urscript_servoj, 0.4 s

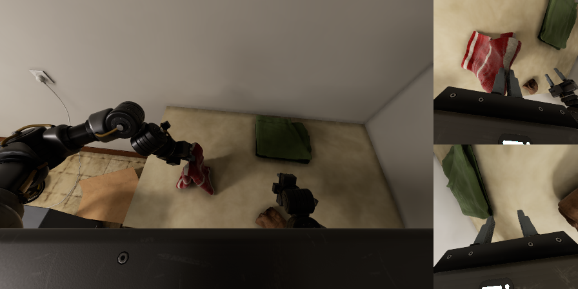R joints -7 31 -51 121 55 -67 100, 376 -258 915, 57 -8 -82, -81 11 -58, 50. L joints 53 35 -72 119 -70 -31 152, 432 100 1024, 18 -42 -89, -12 -90 41, 8. Torso joints 945. Base. Head 0 58. Camera 119 0 1626, 53 0 -85, 0 -100 0
servoj([-0.1262, 0.5407, -0.8888, 2.1096, 0.9656, -1.1665, 1.7493]) # right
rq_move(139) # right
servoj([0.9296, 0.6049, -1.2497, 2.0702, -1.2203, -0.5446, 2.6478]) # left
rq_move(237) # left
set_torso([0.945])
set_base([0.000, 0.000, 0.0000])
set_head([-0.0006, 1.0137])

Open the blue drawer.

servoj([-0.1262, 0.5397, -0.8896, 2.1096, 0.9691, -1.1661, 1.7458]) # right
servoj([0.9330, 0.6750, -1.1678, 2.1315, -1.1606, -0.4408, 2.6401]) # left
rq_move(245) # left
set_base([0.000, 0.000, -0.0001])
set_head([0.0007, 1.0133])
